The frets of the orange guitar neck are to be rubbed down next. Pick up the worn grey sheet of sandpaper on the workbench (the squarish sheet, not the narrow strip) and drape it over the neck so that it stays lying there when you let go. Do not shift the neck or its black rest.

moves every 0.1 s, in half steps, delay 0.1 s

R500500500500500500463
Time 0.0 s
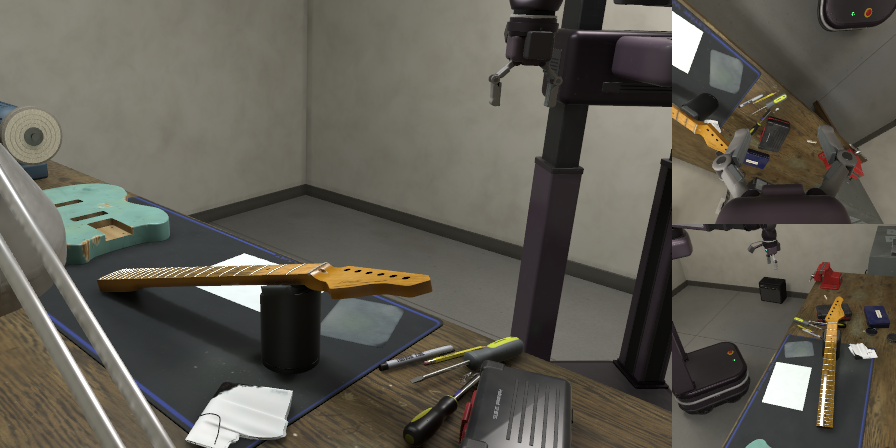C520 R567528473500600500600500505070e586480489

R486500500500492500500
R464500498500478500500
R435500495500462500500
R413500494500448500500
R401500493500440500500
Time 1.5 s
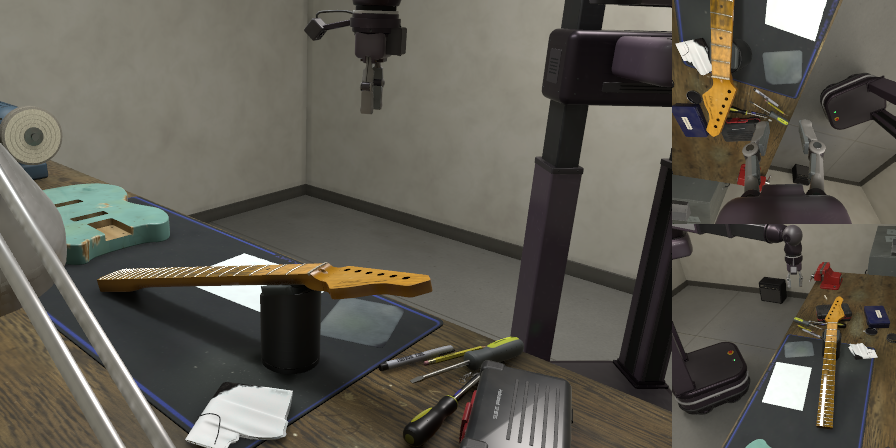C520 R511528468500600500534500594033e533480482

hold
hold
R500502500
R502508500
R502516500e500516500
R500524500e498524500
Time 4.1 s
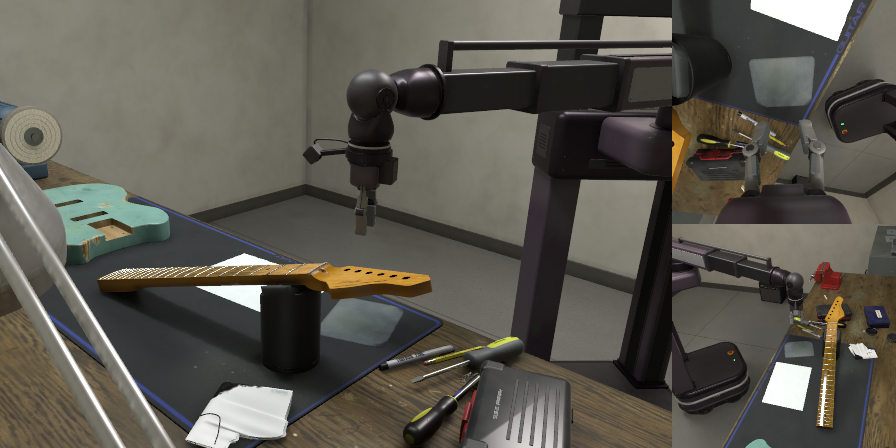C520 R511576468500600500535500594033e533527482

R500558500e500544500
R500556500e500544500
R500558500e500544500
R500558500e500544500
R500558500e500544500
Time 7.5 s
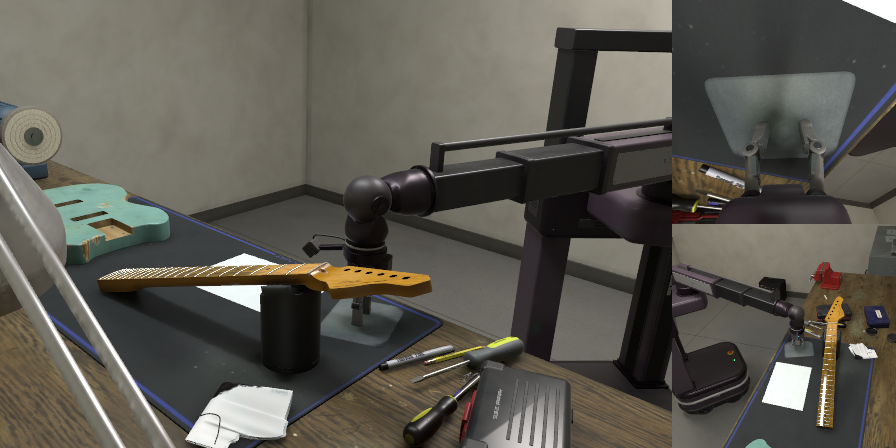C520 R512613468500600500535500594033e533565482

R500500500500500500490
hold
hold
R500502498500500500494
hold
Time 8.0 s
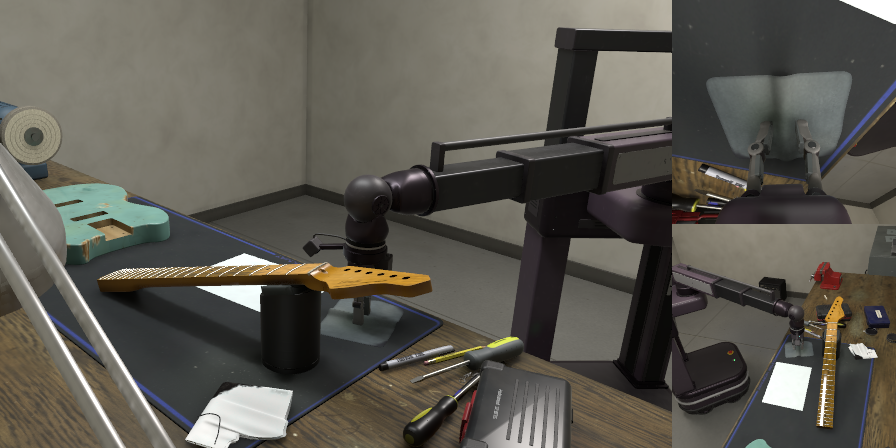C520 R512613469499600500535500594025e533564482

R498502498500500500490
R498502498500500500490
R498502498500500500505
hold
hold
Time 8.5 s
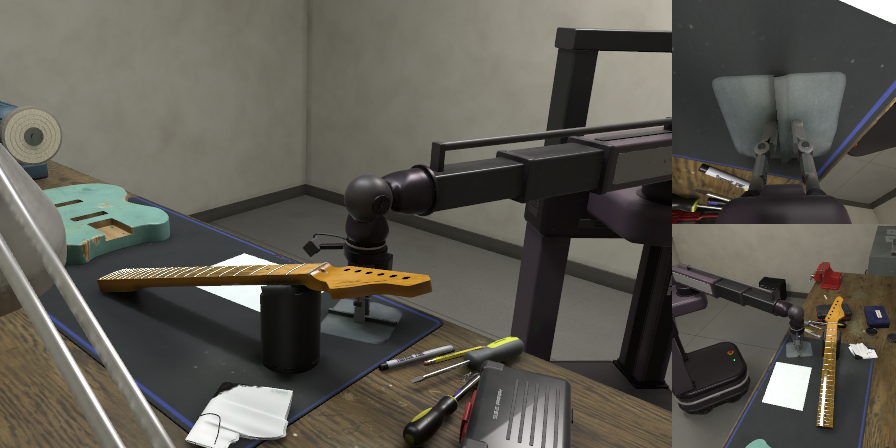C520 R512613468499600500535500594015e533564482

hold
R500500498500500500497
hold
hold
hold
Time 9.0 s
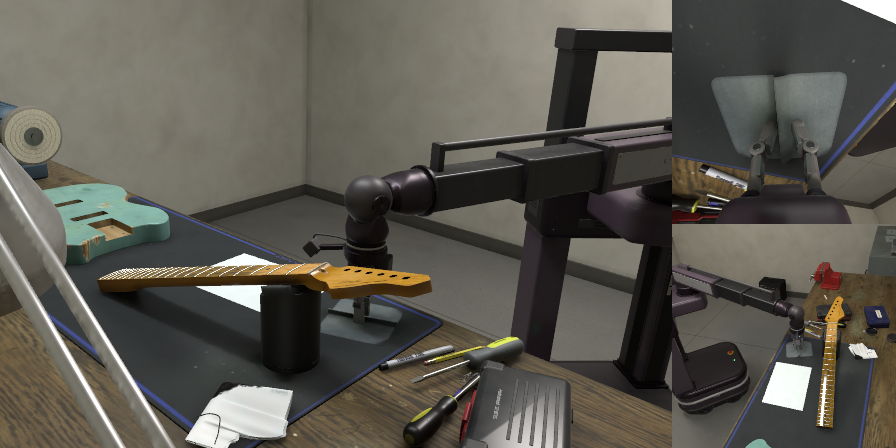C520 R512613468499600500535500594020e533564482

R500502500500500498490
R500502500500500498490
R500502498500500500495
hold
hold
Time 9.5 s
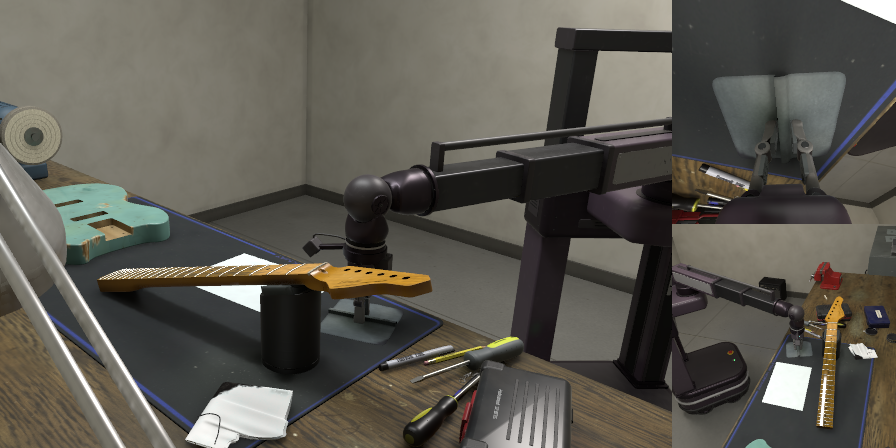C520 R512613468499600500535500594013e533564482

hold
R498502498500500500496
hold
hold
hold
hold
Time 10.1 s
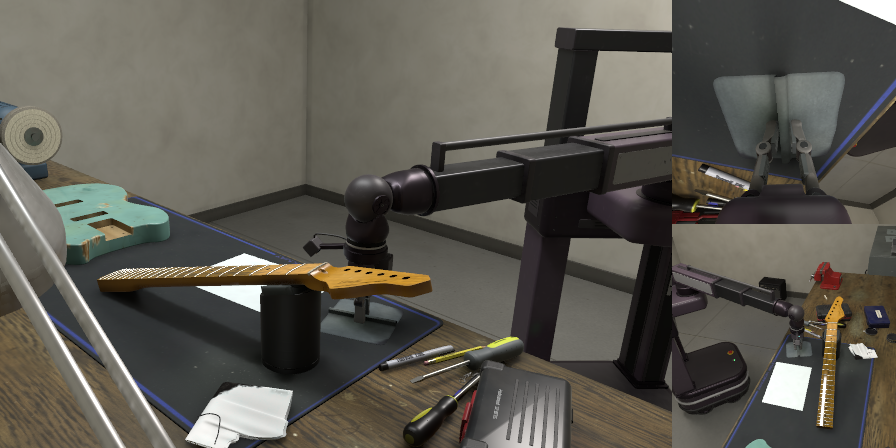C520 R512613469499600500535500594012e533564482

hold
R498502498500500498494
hold
R498502498500500500500
hold
hold
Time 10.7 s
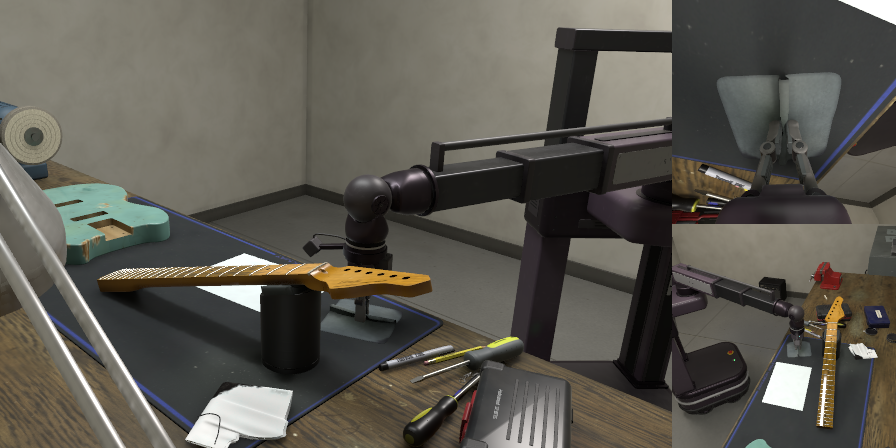C520 R512613469500600500535500594004e533565482

hold
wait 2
R498496498
R498486498e500484500
R500478498e500478500
R502480500e500480500
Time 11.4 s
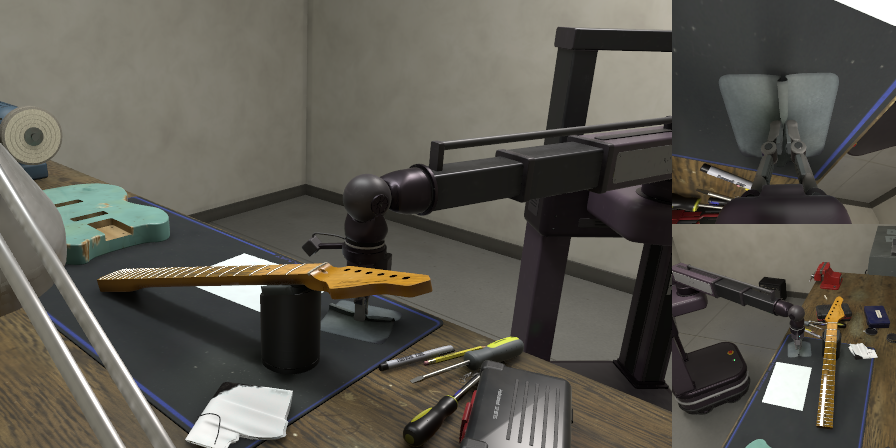C520 R511612468500600500535500594003e533563482

hold
hold
R500500500
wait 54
R500496500
R500490500e500490500
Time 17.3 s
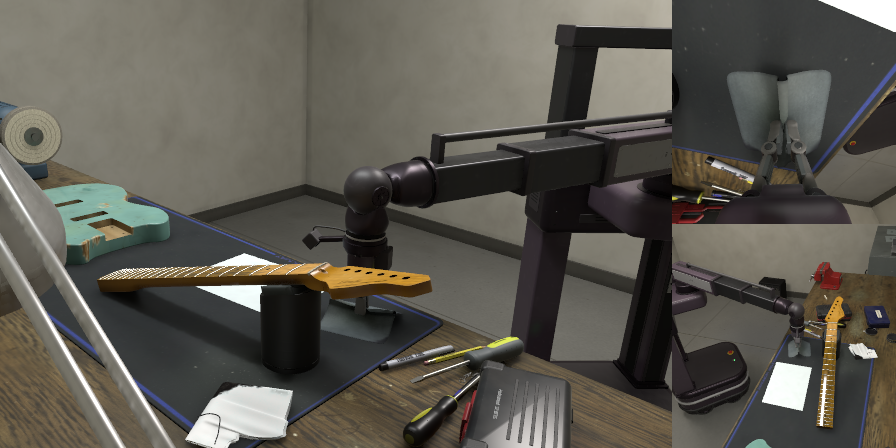C520 R512610468500600500535500594003e533561482

R500478500e500478500
R500466500e500466500
R500454500e500458500
R500444500e500456500
R500442500e500456500
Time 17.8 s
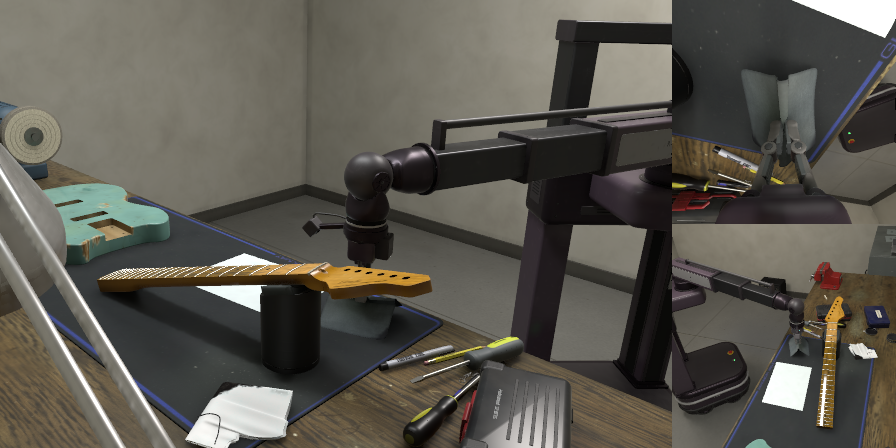C520 R512603468500600500535500594003e533554482

R500440500e500456500
R500442500e500456500
R500440500e500456500
R500442500e500456500
R500440500e500456500
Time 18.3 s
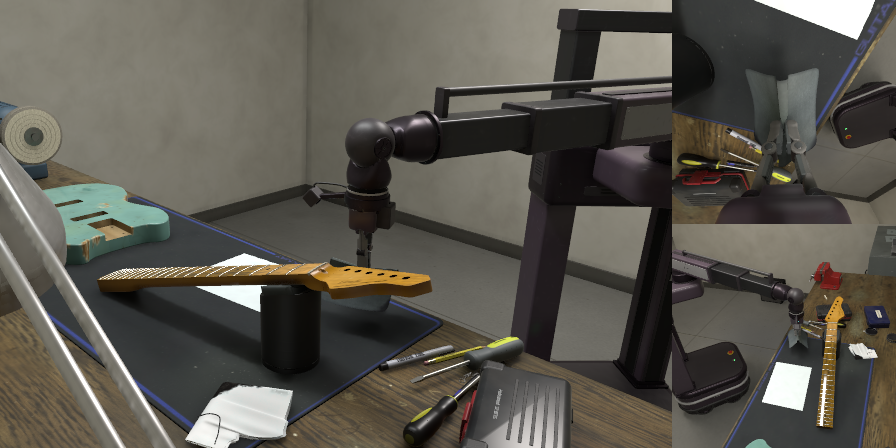C520 R512590468500600500535500594003e533542482

R500442498e500456500
R500444498e500456500
R500442500e500456500
R500442500e500456502
R500444500e500456500
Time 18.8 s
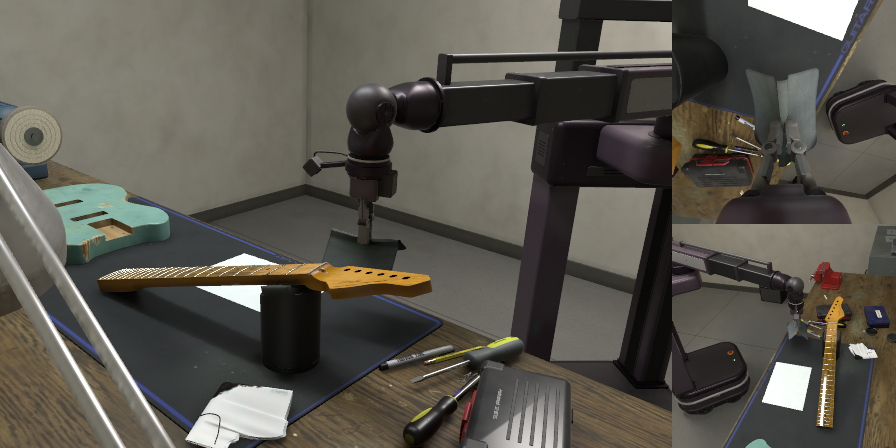C520 R512578468500600500535500594003e533529482

R500446500e500456500
R500454500e500456500
R500468500e500470500
hold
hold
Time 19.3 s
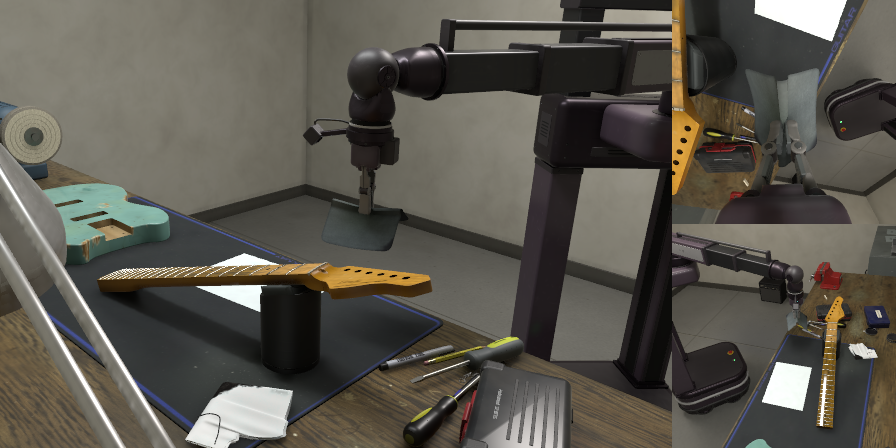C520 R512566468500600500535500594003e533518482

hold
hold
R475500497498502496500
R447500492495506494500
R416500487495508491500
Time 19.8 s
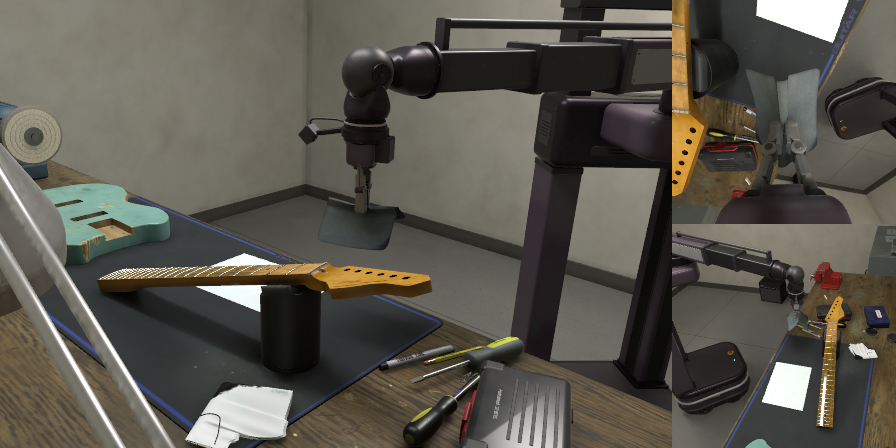C520 R508566468501600499536500593003e531518482

R402498485493510489500
R392498486492510487500
R392496486492512487500
R392496484492512487500
R392496486492510487500
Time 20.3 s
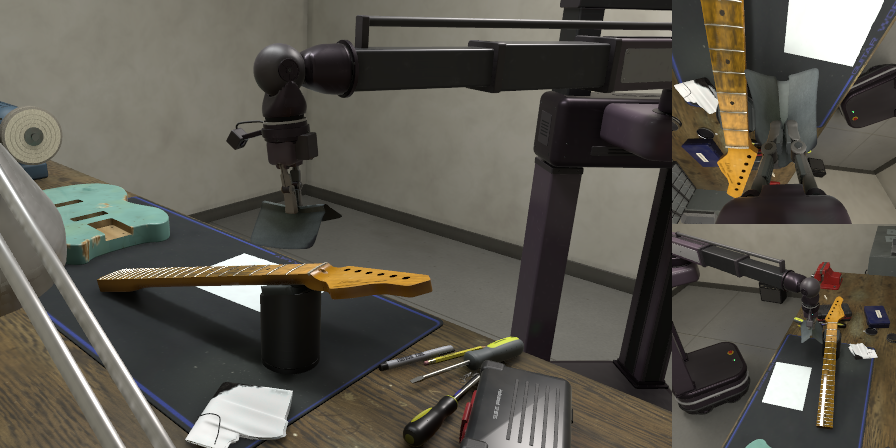C520 R481566463512599492545501589003e501518479

R392496486492510487500
R396494485494510487500
R412494488495510489500
R434496489495508492500
R465498496
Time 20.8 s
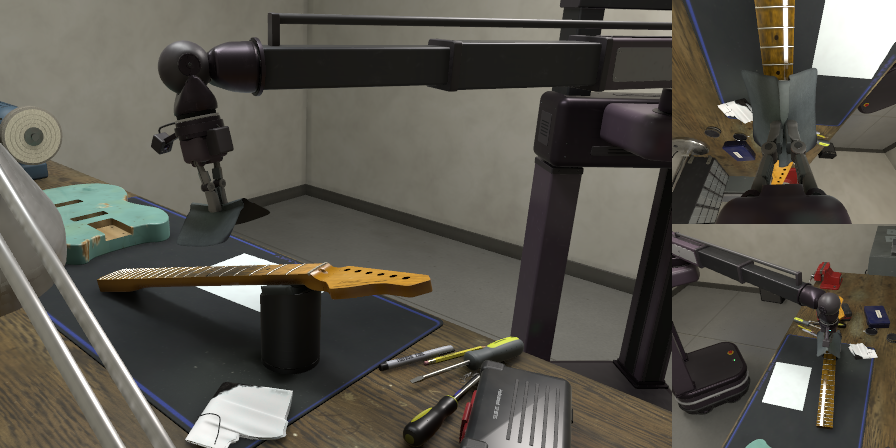C520 R455565459523596485553500585003e468517477

hold
hold
hold
hold
R502500502502500500500
R505500506
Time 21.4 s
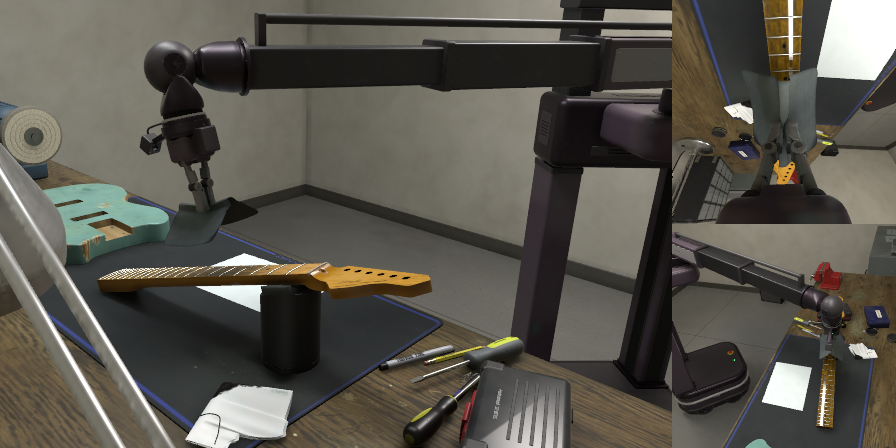C520 R452564459523596484554501584003e463518477

hold
hold
hold
hold
R500508500e498510500
R500524500e498524500
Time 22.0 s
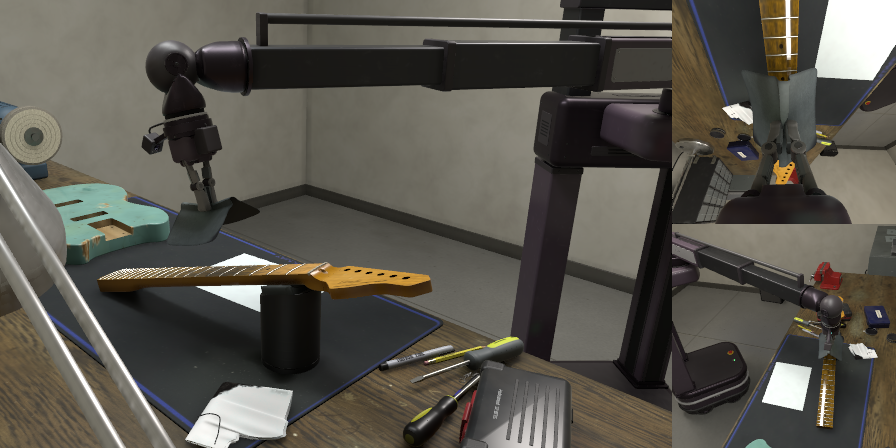C520 R453565460523596485554500584003e464518478

R500542500e498538500
R500554500e500544498
R500558500500500498500e502546498
R500556500e500544498
R500556500e500544500
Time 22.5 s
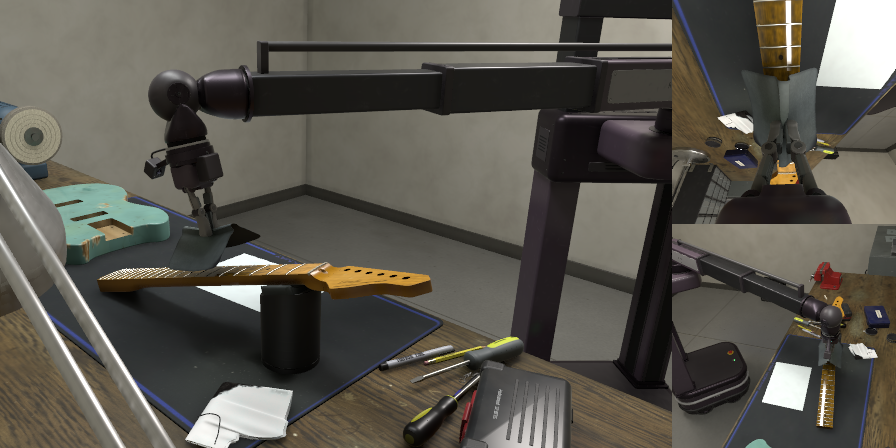C520 R453576460523596486554500584003e464527477

R500552500e500544500
R500542500e496544502
R500524500e498526502
hold
hold
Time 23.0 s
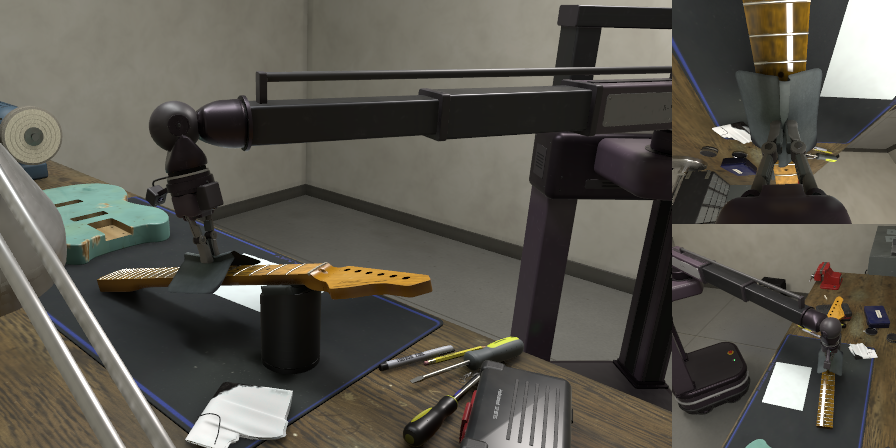C520 R453585460524596485554500584003e463538478

hold
hold
hold
R500500500500500500517
hold
hold
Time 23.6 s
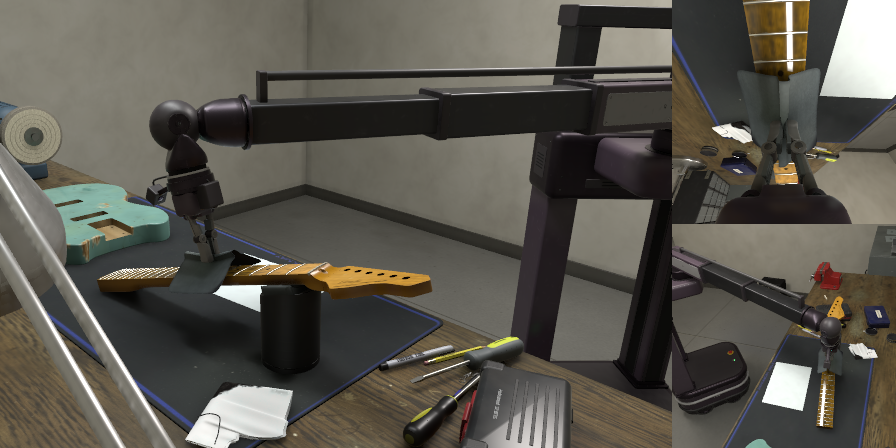C520 R453585460524596485554500584005e463538478

hold
hold
hold
hold
hold
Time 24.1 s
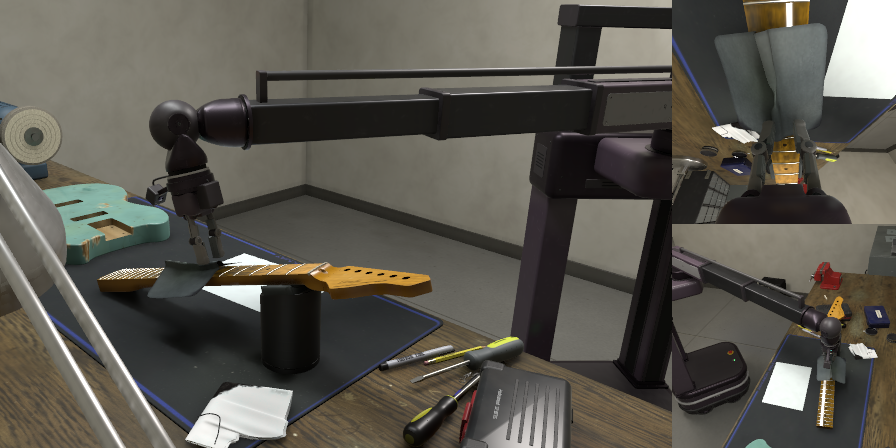C520 R453585460524596485554500584020e463538478

R500494498
R500482498e500482500
R500466500e500468500
R500452500e500458502
R500442500e496454502
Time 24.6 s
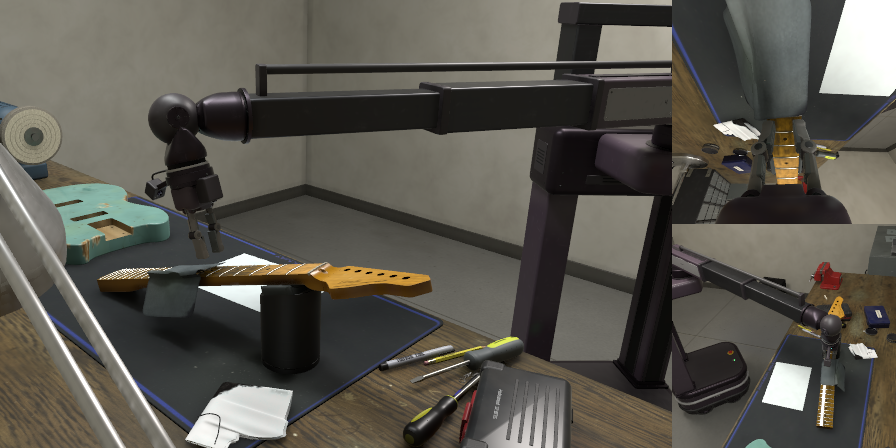C520 R453581459524596485554500584020e463534478

R500442500e498454502
R500442500e498456502
R500444500e502456500
R500444500e502456500
R502446500e502456500
